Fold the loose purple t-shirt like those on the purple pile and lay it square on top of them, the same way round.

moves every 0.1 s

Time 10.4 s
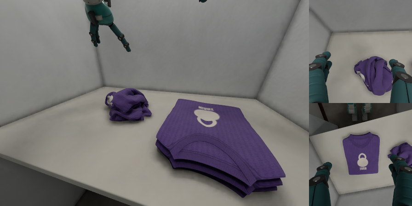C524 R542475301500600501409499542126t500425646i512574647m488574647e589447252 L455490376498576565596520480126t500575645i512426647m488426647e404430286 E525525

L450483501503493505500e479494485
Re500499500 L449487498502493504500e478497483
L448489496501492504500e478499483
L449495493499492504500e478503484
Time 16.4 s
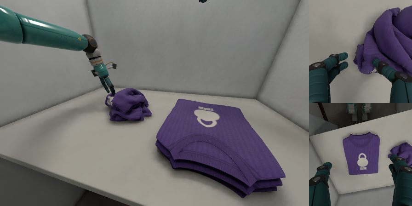C524 R542475301500600501409499542126t500425646i512574647m488574647e589447251 L445546386521597515560500420052t500535645i512465646m488465646e409481306 E525525

L502513502t500502501i500499501m500499501
L503514502i500499500m500499500
L504514502i500499500m500499500
L503514501t500501500
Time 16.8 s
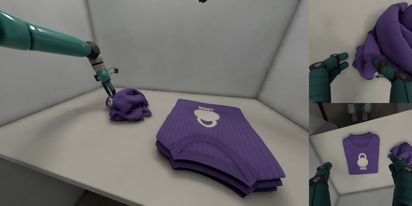C524 R542475301500600501409499542126t500425646i512574647m488574647e589447251 L446552387521597516560500420054t500536646i512465647m488465647e412484307 E525525

L503513500
L502512500
L503509500
L502507500
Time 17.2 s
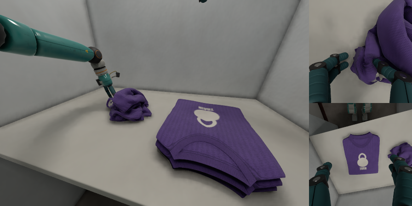C524 R542475301500600501409499542126t500425646i512574647m488574647e589447251 L447556387521596516560500420054t500536645i512465647m488465647e414487307 E525525

hold
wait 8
Lt500499500
hold
L501501500500500501500t500495500i500505500m500505500
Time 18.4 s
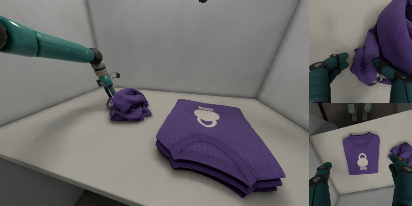C524 R542475301500600501409499542126t500425646i512574647m488574647e589447251 L447557387521596516560500420053t500535645i512465647m488465647e415487307 E525525

hold
Lt500495500i500505500m500505500
Lt500495500i500505500m500505500
Lt500495500i500505500m500505500
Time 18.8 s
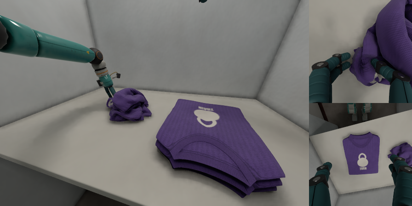C524 R542475301500600501409499542126t500425646i512574647m488574647e589447251 L447557387520597515560500420043t500531645i512470647m488470647e415487308 E525525

Lt500495500i500505500m500505500
Lt500495500i500505500m500505500
Lt500495500i500505500m500505500
Lt500495500i500505500m500505500
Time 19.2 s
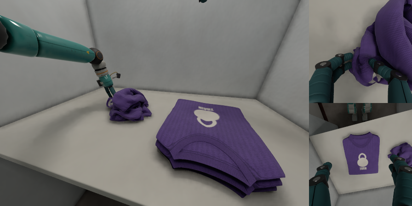C524 R542475301500600501409499542126t500425646i512574647m488574647e589447251 L448557387520597515560500420033t500526645i512476647m488476647e415487308 E525525

Lt500495500i500505500m500505500
Lt500495500i500505500m500505500
Lt500495500i500505500m500505500
Lt500494500i500505500m500506500
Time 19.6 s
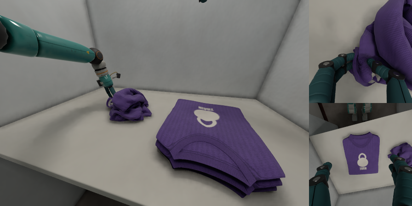C524 R542475301500600501409499542126t500425646i512574647m488574647e589447251 L448557387520597515560500420024t500522646i512482647m488480647e415487308 E525525

Lt500494500i500505500m500506500
Lt500494500i500505500m500506500
Lt500498499i500506500m500507499
Li500506500m500508499
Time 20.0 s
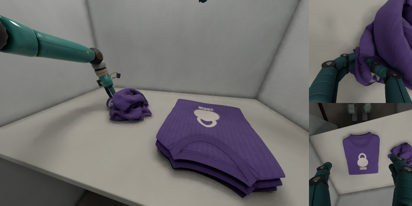C524 R542475301500600501409499542126t500425646i512574647m488574647e589447251 L447557387520597515560500420018t500520647i512486647m488485648e415487308 E525525

Li500507499m500508499
Li500507499m500507499
Lt500498499i500507499m500508499
Li500507499m500508499
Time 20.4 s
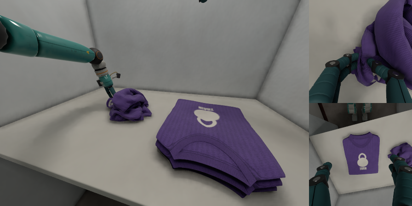C524 R542475301500600501409499542126t500425646i512574647m488574647e589447251 L447557387520597516560500420015t500523646i512491648m488490648e415487308 E525525

Li500507499m500508499
Lt500497499i500507499m500509498
Lm500507498
Lt500483494i500512494m500514493
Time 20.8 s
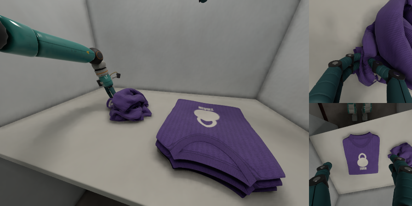C524 R542475301500600501409499542126t500425646i512574647m488574647e589447251 L447557387520597516560500420012t500524646i512495648m488494648e415487308 E525525

Lt500471487i500520489m500522488
Lt500465482i500524485m500526484
hold
hold
Lm500523486
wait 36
L499496500501499499500
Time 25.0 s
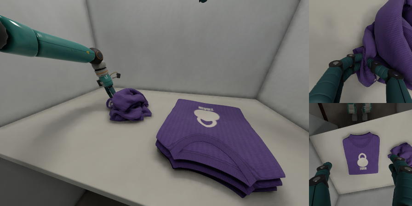C524 R542475301500600501409499542126t500425646i512574647m488574647e589447251 L448557387520597516560500420005t500519645i512498645m488497646e415487308 E525525

L499489499502497498500
L498480497503496497500i500521487
L497474496504496495500
L497468495506495494500
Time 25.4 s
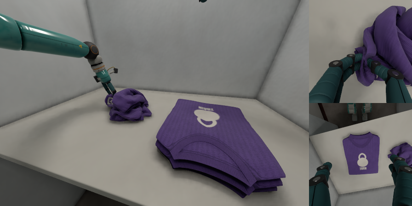C524 R542475301500600501409499542126t500425646i512574647m488574647e589447251 L447549386524595521564501423004t500519645i512499645m488497646e406483305 E525525

L497464494506494493500
L497461495506494493500
L496462495507494493500
L497463494507494493500
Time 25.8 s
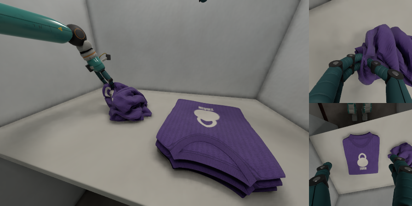C524 R542475301500600501409499542126t500425646i512574647m488574647e589447251 L445533384531589533571501429004t500519645i512498645m488497646e394475298 E525525

L497463494506494493500
L497462495506494493500
L498463495506495493500
L499463495507495494500
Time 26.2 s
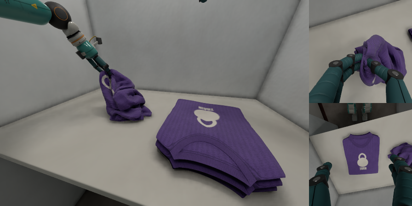C524 R542475301500600501409499542126t500425646i512574647m488574647e589447251 L444517381536582544577500436004t500519645i512498645m488497646e385467291 E525525

L499463495507496495500
L500462495507496496500
L501463494506496496500
L503462494506496495500
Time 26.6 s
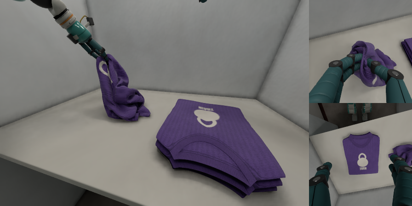C524 R542475301500600501409499542126t500425646i512574647m488574647e589447251 L444501379538575554581501441004t500519645i512498645m488497646e381459285 E525525

L503463493507496495500
L504463493507496495500
L504463493507497496500
L505463493507497496500
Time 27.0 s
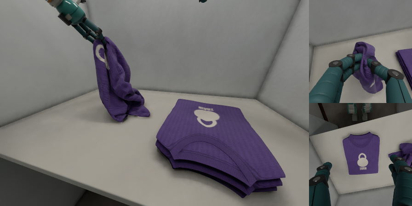C524 R542475301500600501409499542126t500425646i512574647m488574647e589447251 L446485376540566564584502446004t500519645i512498645m488497646e378452279 E525525

L506463493507496495500
L506463492506496495500
L506463492506496496500
L506463493507496495500
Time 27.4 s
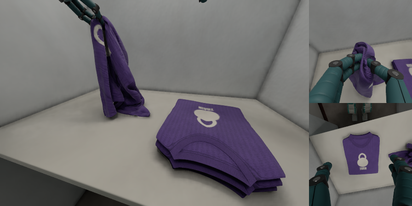C524 R542475301500600501409499542126t500425646i512574647m488574647e589447251 L449469373540557572587501451004t500518645i512498645m488497646e377448275 E525525

L506463493507496495500t500470484
L506463492507496495500
L505464492507496496500
L505464493506497496500
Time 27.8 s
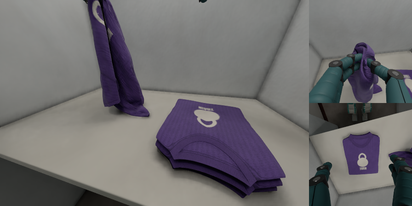C524 R542475301500600501409499542126t500425646i512574647m488574647e589447251 L451452370538546580590500457004t500518644i512498645m488497646e376445273 E525525

L505463493506498496500
L505463493506498497500
L505464493506498497500
L505464494506498497500
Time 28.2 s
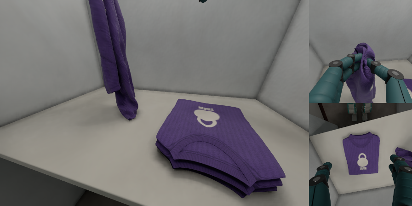C524 R542475301500600501409499542126t500425646i512574647m488574647e589447251 L453436367538537585591500460004t500518644i512498645m488497646e377445275 E525525

L505464494507499497500e505498506
L505464493507499497500
L505464493506499497500
L505463493506498497500
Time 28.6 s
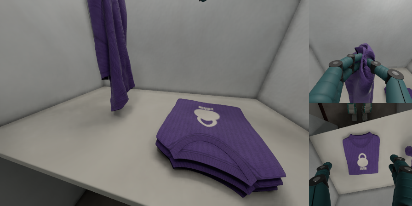C524 R542474301500600501409499542126t500425646i512574647m488574647e589446252 L455420364538527589592500461003t500518644i512498645m488497646e380444278 E525525

L505464493506498497500
L505464493506499497500
L505464493506499497500
L506464493506499497500
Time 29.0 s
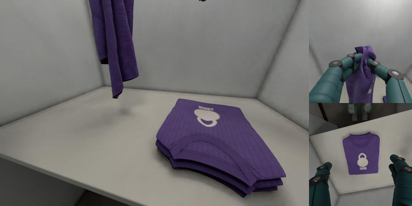C524 R542474301500600501409499542126t500425646i512574647m488574647e589447252 L457404361537517592593500463003t500518644i512498645m488497646e385444285 E525525

L506464494506498498500
L506464494507498498500
L506465494506499497500
L505468494506499497500
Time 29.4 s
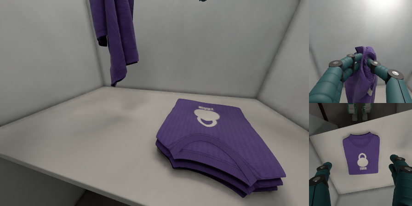C524 R542474301500600501409499542126t500425646i512574647m488574647e589447252 L460388358535507593594500465003t500518644i512498645m488497646e393441291 E525525

L504473495505499498500
L503480496504499498500
L503485497
L501492498
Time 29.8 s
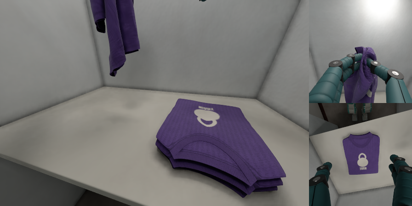C524 R542474301500600501409499542126t500425646i512574647m488574647e589447252 L461378356534501594594499466003t500518644i512498645m488497646e398438294 E525525

L501498499501500500500
L500500500
hold
hold
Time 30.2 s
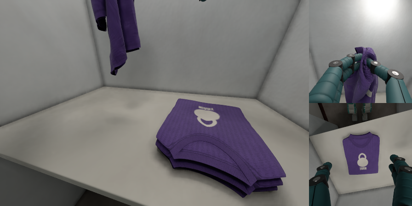C524 R542474301500600501409499542126t500425646i512574647m488574647e589447252 L461377356534501594594500466003t500518644i512498645m488497646e398438294 E525525

hold
hold
hold
hold
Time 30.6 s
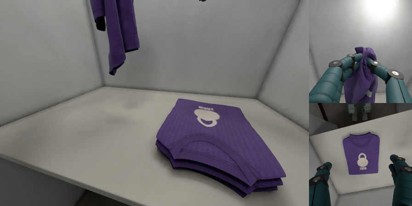C524 R542474301500600501409499542126t500425646i512574647m488574647e589447252 L461377356534501594594500466003t500518644i512498645m488497646e398438294 E525525

E501497
E507479
E517450
E525423
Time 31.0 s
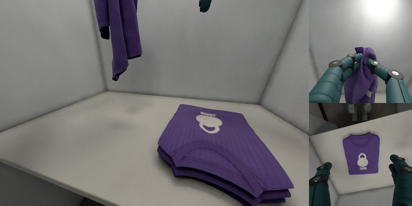C522 R543475300500600501410499544126t500425646i512574647m488574647e590448250 L463378357535501594594500465003t500518644i512498645m488497646e399439295 E526521

E528412
E524424
E515452
hold
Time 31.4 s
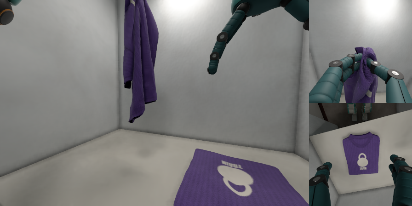C504 R548483296500600501416499554126t500425646i512574647m488574647e588455241 L475386361546501589589500454003t500518644i512498645m488497646e404447308 E532502

hold
hold
hold
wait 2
E503500
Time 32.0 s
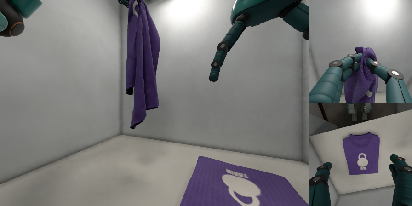C500 R547486299500600501417499555126t500425646i512574647m488574647e587458243 L476389366548501588588500452003t500518644i512498645m488497646e404450313 E533500

E515500
E528500
E531500
hold
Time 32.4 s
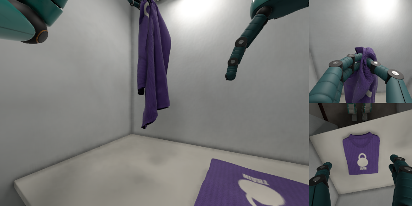C500 R553486295500600501422499562126t500425646i512574647m488574647e588458236 L488389367555501583583500445003t500518644i512498645m488497646e412450321 E539500

hold
hold
hold
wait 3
R500500499 L501500500
